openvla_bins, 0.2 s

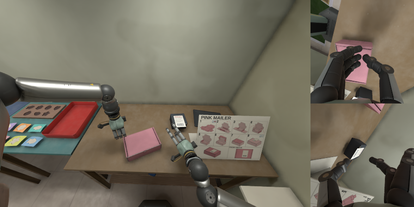R 150 210 646, -11 -27 96, -62 -73 -28, 48, tips 0 -40 145, 23 100 131, 0 25 146, -23 103 129. L -217 194 655, 3 81 58, -37 -53 76, 2, tips 0 10 144, 23 -9 146, 0 -10 146, -23 -10 146. Base. Head 0 41. Camera 732, 0 -75 -66

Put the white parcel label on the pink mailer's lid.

135 126 134 135 132 160 72 128 133 128 128 128 128 128 127 128 128 128 128 128 128 128 128 128 128 11 128 131 130 128 127 129 128 127 129 128 128 129 128 128 128 128 128
